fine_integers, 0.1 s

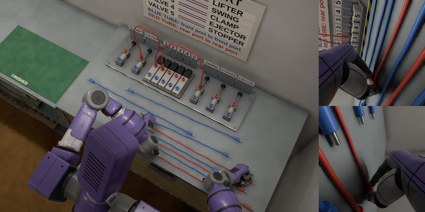R 491 -442 11, 6 -71 -70, 100 1 9, 0, tips 13 38 122, 16 60 124, 7 44 64, -10 42 57. L 491 120 12, 7 71 -70, -100 1 -9, 0, tips 12 -37 124, 15 -60 127, 7 -43 72, -10 -40 64. Base. Camera 16 -322 1482, 36 25 -90, 52 -86 -3
49091,-44164,1087,17579,17051,-6436,0,1267,3767,12242,1567,6038,12414,671,4434,6401,-986,4204,5653,49087,11969,1180,-17514,17082,6404,0,1245,-3726,12406,1519,-6017,12717,667,-4350,7238,-981,-4034,6440,0,0,0

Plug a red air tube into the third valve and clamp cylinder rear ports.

49041,-44077,1511,17820,17268,-6344,7,1628,5455,11613,1967,3940,11614,670,4514,6222,-985,4247,5616,48856,11930,1543,-17769,17352,6346,0,1752,-6015,11395,2120,-3019,11332,667,-4349,6948,-981,-4033,6150,-7,14,1
